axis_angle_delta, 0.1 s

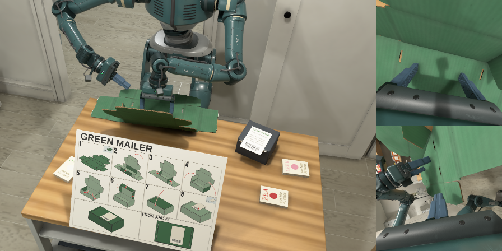R 367 -139 920, 20 87 -44, 1 -45 -89, 0. L 479 15 897, 26 2 -97, 8 -100 0, 100. Base. Camera 1521 287 1895, -71 -10 -70, -19 98 5

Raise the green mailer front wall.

right position: -3.4 0.5 -1.2; rotation: 0.98 -0.01 -0.22 11.3
left position: -0.2 0.2 -1.0; rotation: 0.53 0.85 -0.05 0.9; gripper: 10.0
base: 0.0 0.0 0.0
